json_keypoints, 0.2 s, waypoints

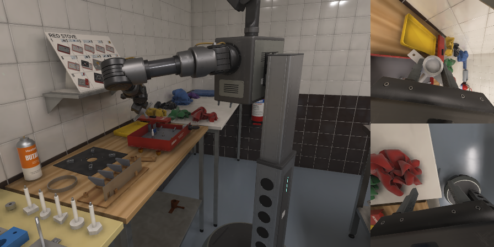R 403 -381 133, 16 -7 -98, -93 -34 -13, 76. L 601 233 203, 68 -50 -54, 7 -69 72, 43. Camera -445 1059 513, 62 -73 -30, -77 -64 -2
{"right": {"points": [383.4, -372.9, 251.5, 447.5, -364.6, 139.6, 358.0, -397.0, 127.1]}, "left": {"points": [519.3, 292.5, 268.1, 602.9, 211.1, 225.7, 598.5, 255.1, 180.2]}}

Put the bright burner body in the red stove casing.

{"right": {"points": [385.4, -373.4, 251.3, 448.8, -364.7, 139.0, 359.2, -396.8, 126.9]}, "left": {"points": [503.4, 258.9, 285.8, 584.3, 194.2, 219.7, 570.9, 233.8, 186.2]}}
